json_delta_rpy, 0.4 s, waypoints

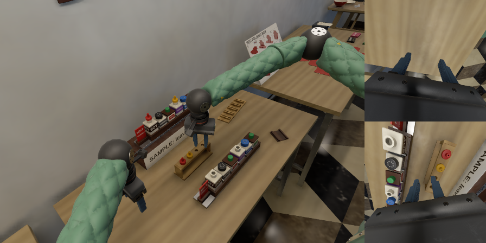R 710 123 156, 0 0 -100, 77 63 0, 29. L 643 456 182, 0 0 -100, -99 -16 0, 70. Camera 216 522 807, 64 -42 -64, -60 -79 -9

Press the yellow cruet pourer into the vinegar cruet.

{"right": {"position": {"x": 41.2, "y": 32.0, "z": -27.5}, "rotation": {"roll": 0.1, "pitch": -0.1, "yaw": 0.5}}, "left": {"position": {"x": -0.3, "y": -0.6, "z": 0.5}}}
